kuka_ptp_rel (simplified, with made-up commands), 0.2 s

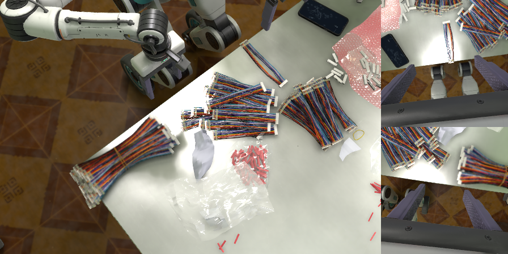R joints 141 72 -124 122 106 -92 46, 369 -331 176, 8 0 -100, 1 -100 1, 83. L joints 116 13 -87 80 -66 102 -109, 440 21 270, 0 0 -100, 0 -100 0, 128. Torso joints 247. Camera 798 -607 1299, -24 21 -95, 63 77 1

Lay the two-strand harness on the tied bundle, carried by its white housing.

R: PTP_REL {A1 -2.01, A2 -7.05, A3 1.12, A4 2.55, A5 -0.89, A6 7.04, A7 7.42}
R: GRIP(63.1)
L: PTP_REL {A1 1.07, A2 6.72, A3 -1.51, A4 4.74, A5 0.94, A6 -0.11, A7 -2.24}
